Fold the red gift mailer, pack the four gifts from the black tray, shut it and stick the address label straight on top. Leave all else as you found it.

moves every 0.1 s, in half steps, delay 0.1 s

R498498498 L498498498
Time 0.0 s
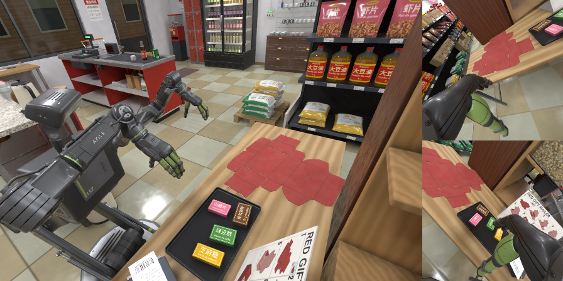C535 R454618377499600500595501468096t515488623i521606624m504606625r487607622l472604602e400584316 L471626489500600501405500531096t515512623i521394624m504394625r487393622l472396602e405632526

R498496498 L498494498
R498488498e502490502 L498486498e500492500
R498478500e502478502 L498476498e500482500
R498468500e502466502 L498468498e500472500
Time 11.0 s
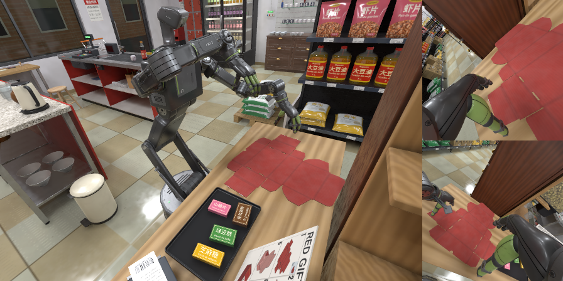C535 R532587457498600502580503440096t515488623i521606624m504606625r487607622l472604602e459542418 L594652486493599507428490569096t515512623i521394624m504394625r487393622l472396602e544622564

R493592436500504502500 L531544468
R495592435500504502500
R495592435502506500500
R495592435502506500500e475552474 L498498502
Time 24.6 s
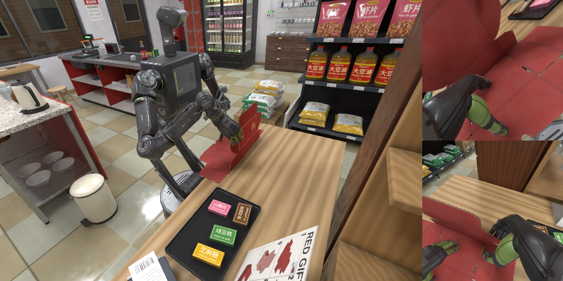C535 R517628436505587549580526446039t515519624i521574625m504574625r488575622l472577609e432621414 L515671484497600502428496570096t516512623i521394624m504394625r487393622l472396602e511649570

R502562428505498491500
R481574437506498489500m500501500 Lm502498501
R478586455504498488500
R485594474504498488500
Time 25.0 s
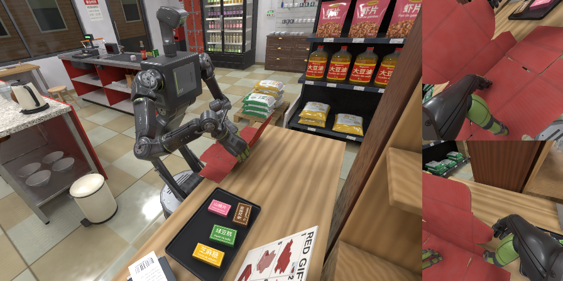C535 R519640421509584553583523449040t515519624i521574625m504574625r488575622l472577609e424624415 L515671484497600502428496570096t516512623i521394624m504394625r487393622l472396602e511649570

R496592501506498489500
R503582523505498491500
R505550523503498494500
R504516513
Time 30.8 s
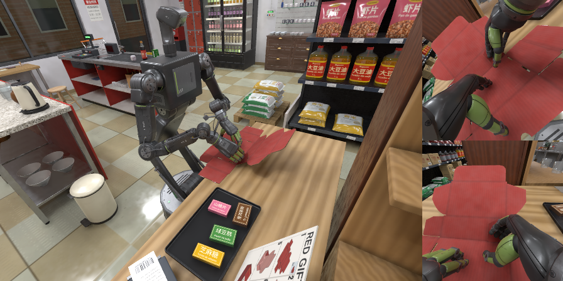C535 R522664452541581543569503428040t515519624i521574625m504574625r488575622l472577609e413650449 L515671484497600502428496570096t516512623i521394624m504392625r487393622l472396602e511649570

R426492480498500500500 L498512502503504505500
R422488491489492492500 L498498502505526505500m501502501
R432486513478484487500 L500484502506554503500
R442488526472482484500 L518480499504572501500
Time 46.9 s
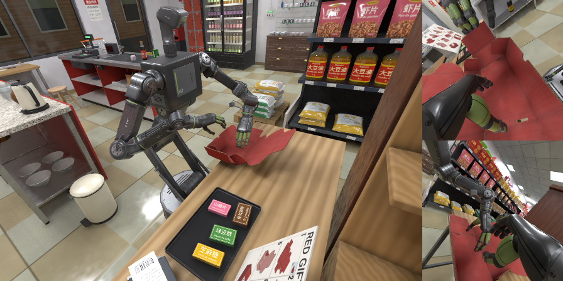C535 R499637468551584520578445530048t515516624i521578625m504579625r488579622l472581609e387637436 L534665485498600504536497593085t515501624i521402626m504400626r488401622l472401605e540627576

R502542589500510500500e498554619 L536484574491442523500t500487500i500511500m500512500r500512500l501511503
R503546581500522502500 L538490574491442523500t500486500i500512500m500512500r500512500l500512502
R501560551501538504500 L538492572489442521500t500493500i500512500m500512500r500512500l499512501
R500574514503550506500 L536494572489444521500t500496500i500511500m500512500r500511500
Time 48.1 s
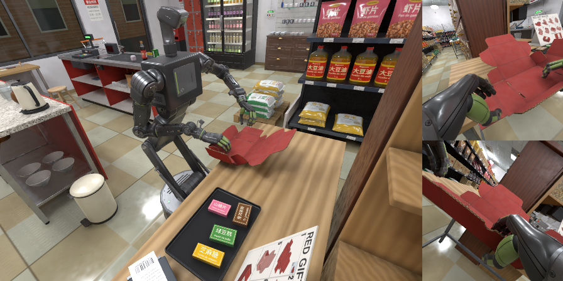C535 R506674473546588488582453468052t515513624i521580625m504580625r488581622l472583609e390647499 L543661523480583449426521564033t515475623i521430625m504426625r488425622l472423609e512609632

R506502497513504526500e535524448 L486502510495484505500
R509496495519504537500e557530437 Li500499500
R511494495522502542500e574528434
R508496497522502545500m500498501e588524434 L503502496500500500500
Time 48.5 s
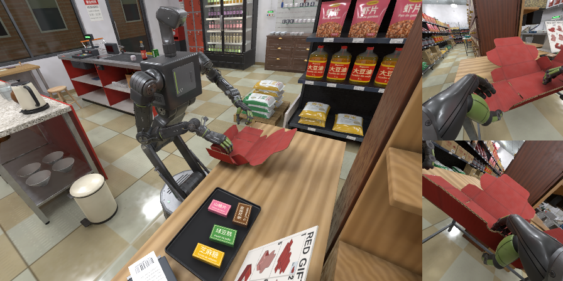C535 R508673472529596496588472462052t515513624i521580625m504581624r488581622l472583609e397651489 L540662526483580443419521554040t515480625i521426625m504426626r488425622l472423609e497616633

R506496497522504545500e596516433
R506498497524504546500m500499502e600506433
R508500497524502546500e602496435
R506504499521500539500e580492451
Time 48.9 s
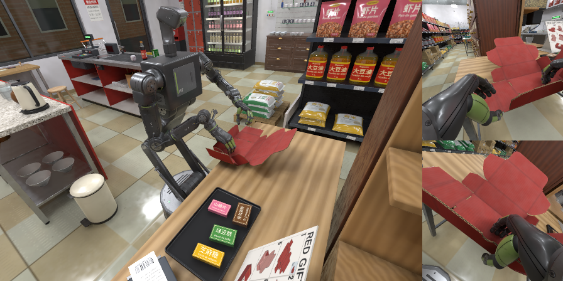C535 R509670472498599510590506457052t515513624i521580625m504581624r488581622l472583609e417655474 L540662526483580443419521554040t515481625i521426625m504426626r488425622l472423609e497616633

R500508500515500526500m500499502e547492468
R496510501508500515500t499501501m500499503e518494484
Re505498495
hold
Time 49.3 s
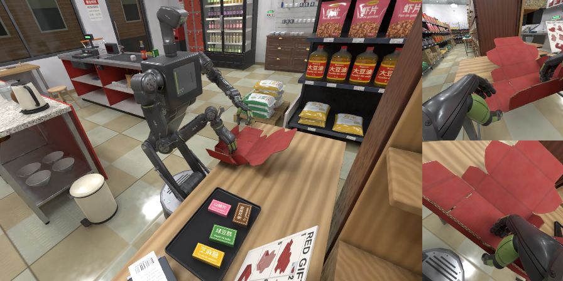C535 R509669471484597516588521457052t515513625i521580625m504580625r488581622l472583609e429653466 L540662525483580443419521554040t515481625i521426625m504426626r488425622l472423609e497616633

Rm500500502
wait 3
Rt501501499 L501500496
Rm500500502
hold
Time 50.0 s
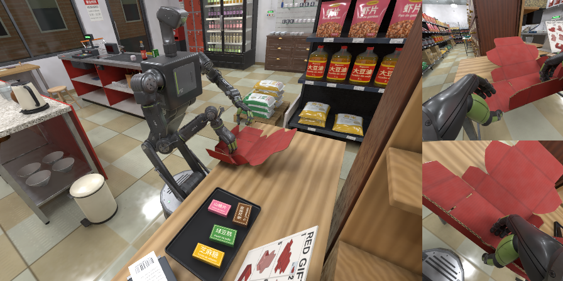C535 R509669471484597516588521457051t515514625i521580625m504580625r488581622l472583609e430653466 L540662525483580443419521554040t515481625i521426625m504426626r488425622l472423609e497616633

L498498498
Rm500501502
L495498491
L483502465500498500500
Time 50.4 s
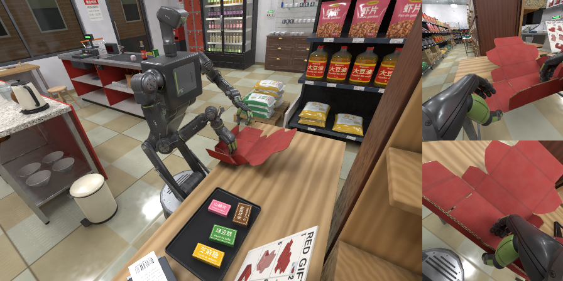C535 R509669471484597516588521457051t515514624i521580625m504580625r488581622l472583609e430653466 L540662525483580443419521554040t515481625i521426625m504426626r488425622l472423609e497616633

L476504440500496500500
L497500433500500500500
Rm500501502 L521498436500508500500
L531500438502512500500
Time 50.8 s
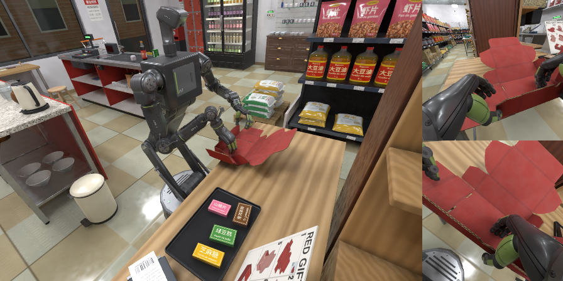C535 R509669471484597516588521457052t515514624i521580625m504581625r488581622l472583609e430653466 L538663513483580442419521554041t515481625i521426625m504426626r488425622l472423609e493629624

Rt500500501 L526498433502514500500
L506498426503516505500
L484500425507518507500t500498499
Rt500501500m500502502 L465500435507518509500t501498499
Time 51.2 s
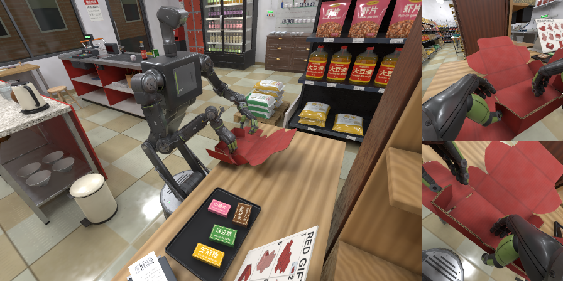C535 R509669471484597516588521457052t515513625i521580625m504580625r488581622l472583609e430653466 L542663498474581447425518563041t514482625i521426625m504426626r488425622l472423609e508635612

L451500449507516507500
L442500470507514507500
L446498484505510505500t502500500
L466498495
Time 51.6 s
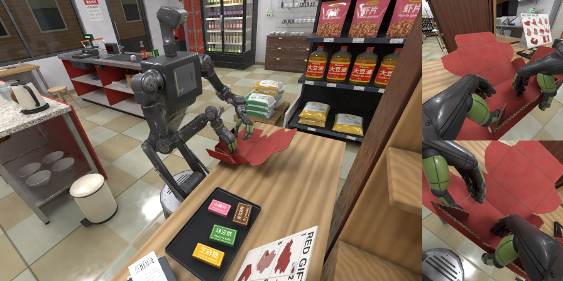C535 R509669471484597516588521457052t515513625i521580625m504580625r488581622l472583609e430653466 L531664489463582455432510573039t514479624i521426625m504426626r488425622l472423609e513639601

L496498501
L534496515500496500500t502502501
Rm500503501 L564490531500490500500
L565484554500488500500t501502501
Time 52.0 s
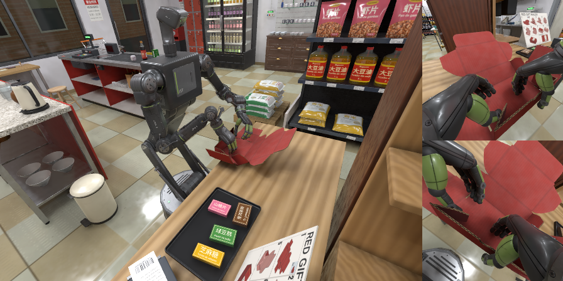C535 R509669471484597516588521458052t515512625i521580625m504580625r488581622l472583609e430653466 L533663491464582455431509572039t516480624i521426625m504426626r488425622l472423609e513639602

Rt500502499 L555484568502490502500t500501500
Rm500504502 L556494562503492505500t499500500
L566506550507494507500
Rt500501500 L575512541509494509500
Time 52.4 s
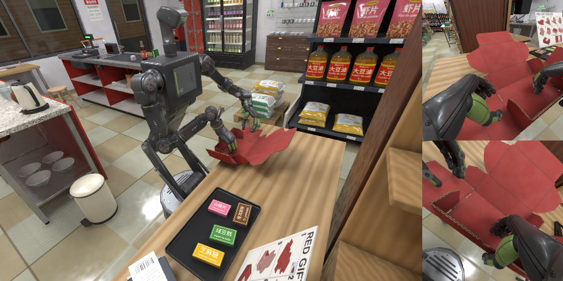C535 R509669471484597516588522457051t515514624i521580625m504580625r488581622l472583609e430653466 L547661505465582454426506567040t516481625i521426625m504426626r488425622l472423609e517629613

L578512533511496512500
Rm500504503 L579512511511496510500
Rt500501501 L579512487509496509500
L568512459509496509500
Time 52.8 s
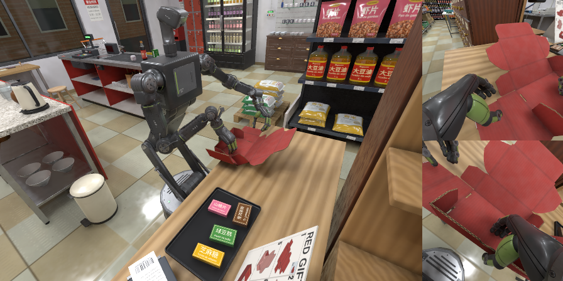C535 R509669471484597516588522457051t515514624i521580625m504580625r488581622l472583609e430653466 L564663511460582458423496564040t515481625i521426625m504426626r488425622l472423609e525623612

L548512442511496510500
L503512436511494510500
L461508446509494509500
Rm500506503 L446490484
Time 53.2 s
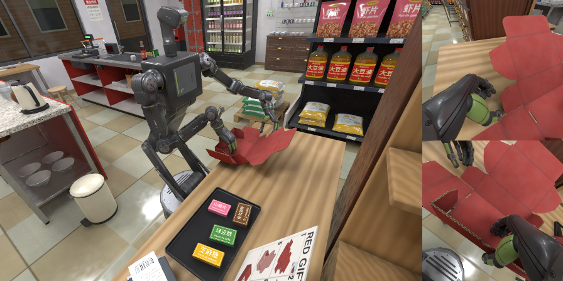C535 R509669471484597516588522457051t515513625i521580625m504579625r488581622l472583609e430653466 L570667499454580462422484561040t515481625i521426625m504426626r488425622l472423609e532628597

Rt500501500 L447476519498498502500
R494514503 L447484535
L441496534496496497500
Rm500507502 L436502521491486491500
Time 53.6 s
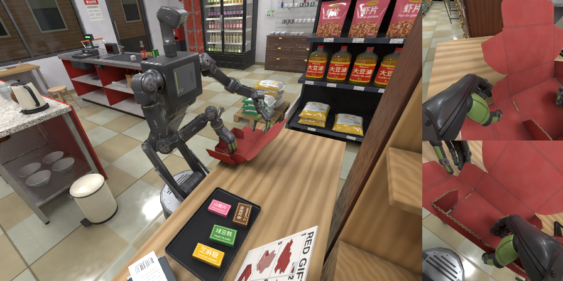C535 R509669471484597516588522457051t515514625i521580625m504579625r488581622l472583609e430653466 L559664503454580461421484559041t515481625i521424626m504426626r488425622l472423609e529627602

L437498505488480484500
L444486482490480486500i500503500
L459476460495482491500
L478476442499484496500
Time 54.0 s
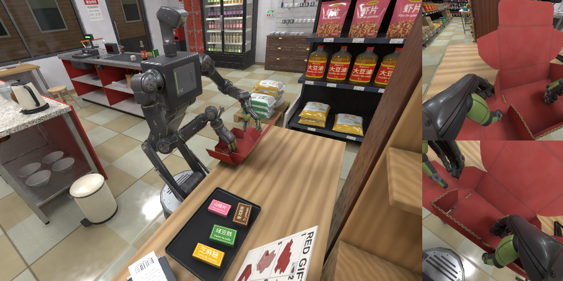C535 R509669471484597516588522457051t515514625i521580625m504580625r488581622l472583609e430653466 L547663502468581450413496548041t515481625i521425626m504426626r488425622l472423609e517631610

Rm500507502 L491484432498486500500
Rt500500499 L496500429500488500500i501501499
Rm499507503 L499514433500490500500
L504524444500492500500
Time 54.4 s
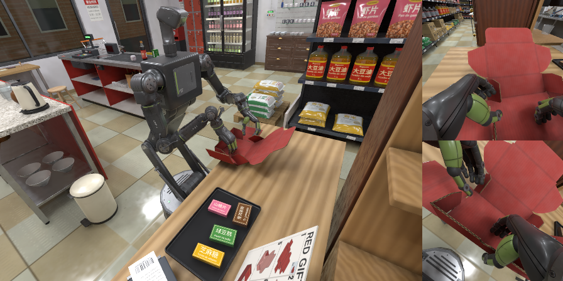C535 R509669471484597516588522457051t515514624i521580625m504580625r488581622l472583609e430653466 L545661487475581447408497539039t515481625i521428625m504426626r488425622l472423609e513642595

L504528458500494500500i500498500
L501518476500496500500
Rt500500501m500508503 L498500498500500500500i500498501m500499500
L485476534496510501500
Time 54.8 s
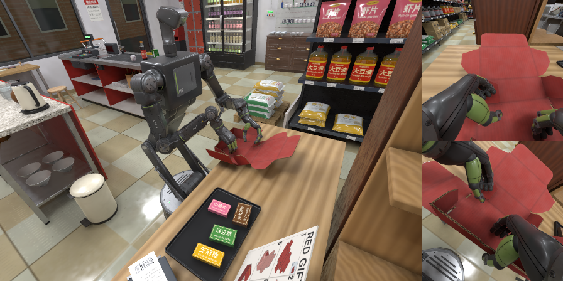C535 R509669471484597516588522457051t515513624i521580625m504580625r488581622l472583609e430653466 L545666480477581446406497535040t515481625i521427625m504426626r488426621l472423609e511646585

L473454563490518503500
L472438569488520502500
L483436564490520503500
L512458570489522505500
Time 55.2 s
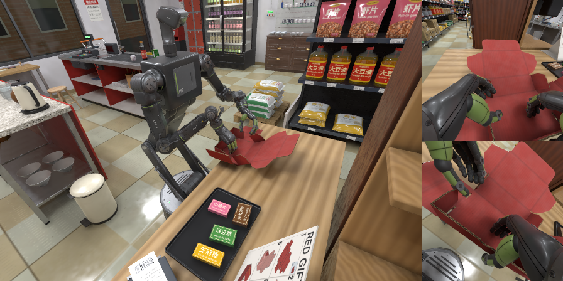C535 R509669472484597516588522457052t515513625i521580625m504580625r488581622l472583609e430653466 L540655492469576443412499547041t515481625i521426626m504425626r488425622l472423609e513640599

Rt500501500 L540482576489522505500
L563504567490520503500
Rt500502500 L576518551490518503500e528438534
Rm500508502 L584528534490518503500e511498493
